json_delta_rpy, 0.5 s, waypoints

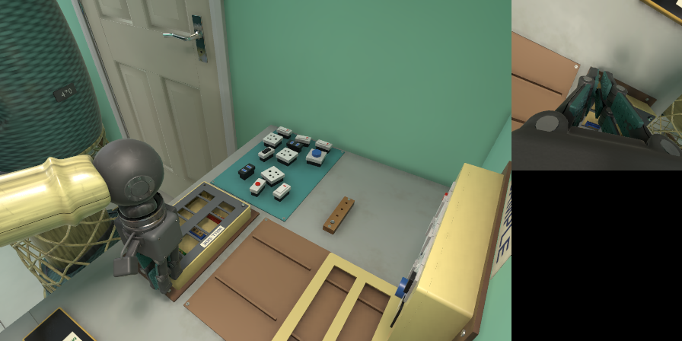R 647 -272 839, 0 -3 -100, -100 8 0, 7. Camera 924 -485 1321, -31 70 -64, 93 37 -4

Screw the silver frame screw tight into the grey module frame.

{"arm": {"position": {"x": 9.9, "y": 2.3, "z": 3.0}, "rotation": {"roll": 0.1, "pitch": 0.0, "yaw": 34.0}, "grip": 0.20}}
